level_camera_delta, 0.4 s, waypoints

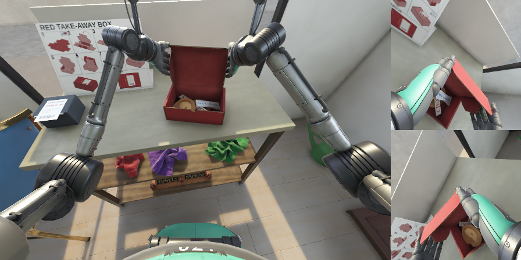R 49 234 497, -80 33 50, 60 52 61, 31, tips 56 104 74, 27 144 96, 4 154 101, -18 145 97, -39 123 85. L -36 238 507, 90 32 31, 44 -54 -72, 30, tips 55 -104 74, 27 -145 95, 4 -154 102, -18 -145 97, -40 -123 85. Base. Head 0 45. Camera 1287, 0 79 62, 100 0 0

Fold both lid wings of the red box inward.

R528499496500498502496t500500500i500499501m500498502r501499501l499500500 L472500504500502499499t501501501i500502503m500503501r500501501l500500500 B500500500
